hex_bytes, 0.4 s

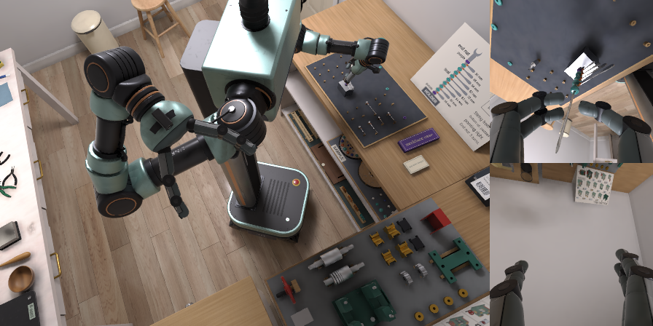R -109 483 201, 64 39 -66, 73 -5 68, 126, tips 0 -75 146, 12 74 147, -12 74 147. L 302 1173 946, -27 89 36, -46 21 -86, 18, tips 0 18 129, 12 -17 131, -12 -17 131. Base. Camera 2130, -11 90 42, 99 12 0

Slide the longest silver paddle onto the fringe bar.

8028007F980080080000080080080080080080080080080072B77C60A693AAC803DC2800800800800800800800800800800800800
